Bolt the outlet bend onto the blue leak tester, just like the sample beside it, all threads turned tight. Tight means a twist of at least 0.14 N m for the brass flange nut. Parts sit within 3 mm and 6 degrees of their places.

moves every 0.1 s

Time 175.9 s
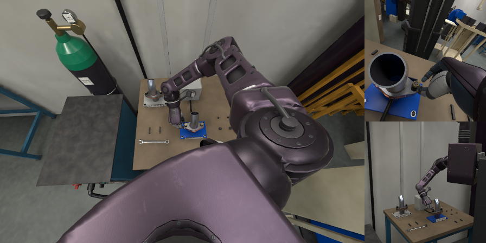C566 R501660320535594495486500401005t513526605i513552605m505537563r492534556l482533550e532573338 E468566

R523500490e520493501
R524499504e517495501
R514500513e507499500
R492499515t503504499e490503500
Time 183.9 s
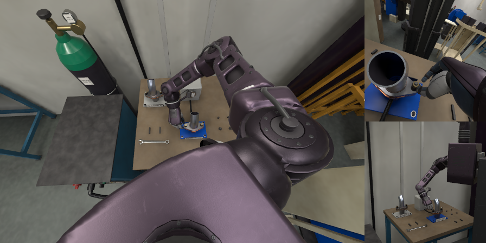C566 R501661320535594495486500401005t513526605i513552605m505537563r492534556l482533550e531573338 E468566

R522500490
R517499500
R504500506t507505500
R495500505t507507499
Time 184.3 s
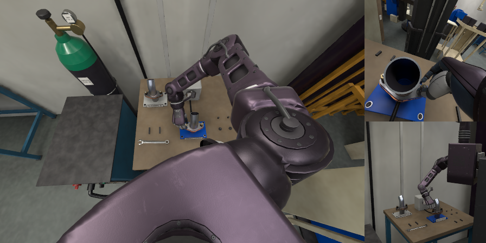C566 R504661321534594495485500401006t512526605i513552605m505537563r492534556l482533550e533572339 E468566

Rt503503499
R497500500t500501499
hold
hold
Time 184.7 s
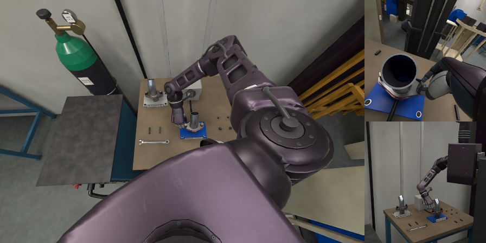C566 R504661321534594494485500401005t514527604i513552605m505537563r492534556l482533550e533573338 E468566

Rt498496500i500504500
Rt498495500
hold
Rt500498500
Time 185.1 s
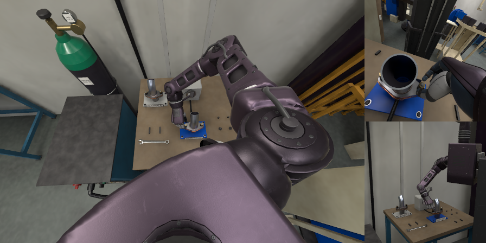C566 R504661321534594494485500401011t512522604i513556605m505537563r492534556l482533550e533573339 E468566

R499497499t501500500
R498492499500498500500
R495488499500496500500
R491485499500493500500
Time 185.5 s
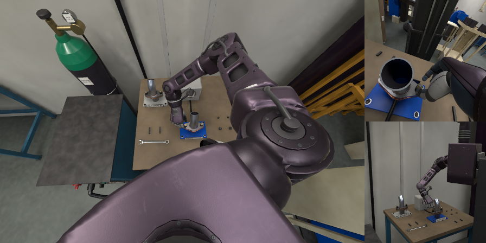C566 R503658321534594496489500401011t513522604i513556605m505537563r492534556l482533550e533571339 E468566

R488485498500491500500
R488487498500491500500e486491502
R491490499500492500500
R493493498500494500500
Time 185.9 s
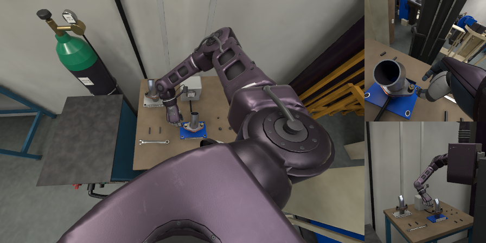C566 R499654321534594499500499400011t513522604i513556605m505537563r492534556l482533550e528568340 E468566

R496495498
hold
R499499499500499500500
hold
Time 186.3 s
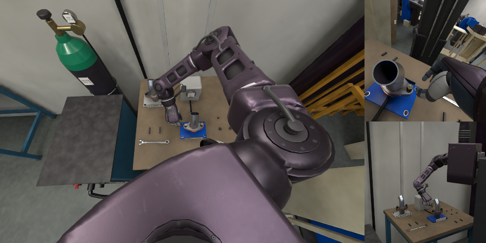C566 R498653321534594500503499400011t513522604i513556605m505537563r492534556l482533550e527567340 E468566

hold
R501501499500503500500
R502502499500506500500
R503503499501511500500
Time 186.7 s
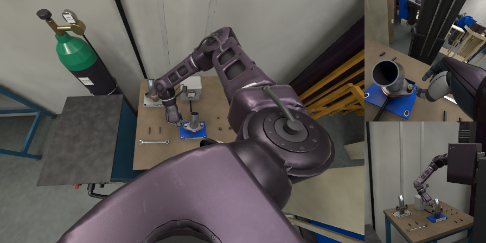C566 R499653321534594499498499400011t513522604i513556605m505537563r492534556l482533550e528568340 E468566

R504504500501514500500
R505505500500516500500
R506505499500516500500
R505505499500516500500e515501499
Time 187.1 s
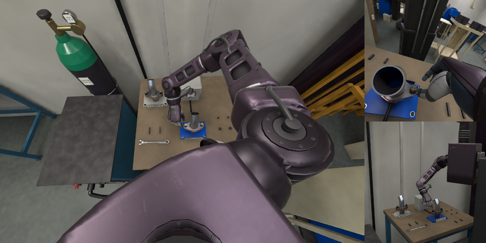C566 R501655321534594492476500403011t513522604i513556605m505537563r492534556l482533550e534569339 E468566

R505505500500515500500
R505505500501514500500
R504504500501513500500
R503504499500511500500
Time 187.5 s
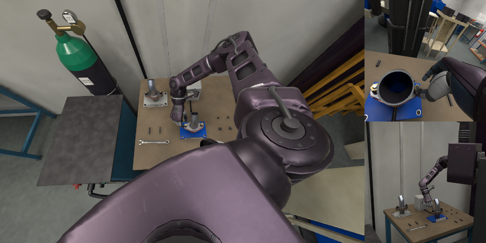C566 R503657321532594486458500409011t513522604i513556605m505537563r492534556l482533550e540570339 E468566

R503504499500510500500
R503504499500509500500
R503505499500508500500
R502506499500506500500
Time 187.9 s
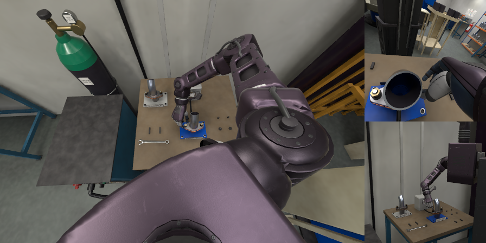C566 R504659321530594482448500415011t513522604i513556605m505537563r492534556l482533550e543571338 E468566

R501506499501505500500
R500506499
R500506499500501500500
R500504499
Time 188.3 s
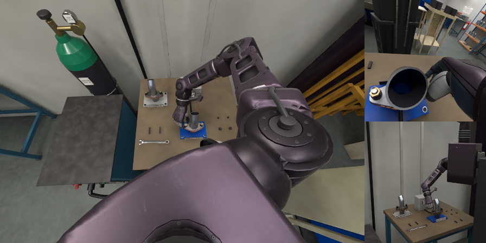C566 R504662321529594481445500417011t513522604i513556605m505537563r492534556l482533550e544573337 E468566

hold
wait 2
Rt500504500i500496500
hold
Ri500496500
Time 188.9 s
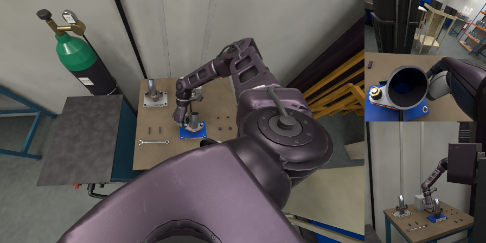C566 R504662321529594481445500417007t513525604i513553605m505537563r492534556l482533550e544573337 E468566

Rt499503500i500495500
Rt499503500
Rt500503500i501495500
Rt501504499i501494498
Rt502515495i503484494m500500498r500500498l501500498
Rt503525489i505475487m500500497
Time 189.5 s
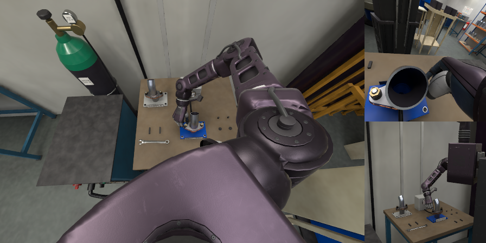C566 R504662321529594481445500417001t513528604i514548605m505537561r492534554l482533549e544573337 E468566

Rt503527487i505474485r500500497
Rt503527487i505473485m500500497l501500498
Rt504527487r500500498
R499500499500504500500m500500497r500500498l500500498
R499500500500510500500r500500498l500500498
R500500500500514500500e511497499
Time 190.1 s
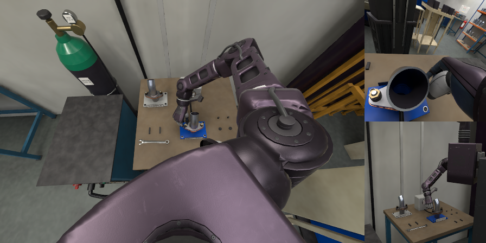C566 R504662321528594479440500420001t512529604i514548605m506537557r492534551l483533546e545573337 E468566

R500500500501516500500m500500498r500500498l500500498
R499499500501513500500
R499500500500507500500
R499500500t507527487m500500498r500501498l500501499
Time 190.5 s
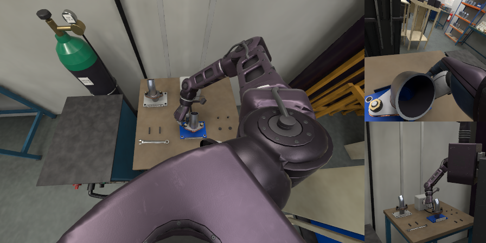C566 R504662322524594475427501431001t510529604i514548605m506537555r492534549l482533544e549572337 E468566

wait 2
Rt504514495i502486494
Rt499500500i500499500m500500501r500499501l500499500
Rt500498500i500502500
Rt500496500i500504500
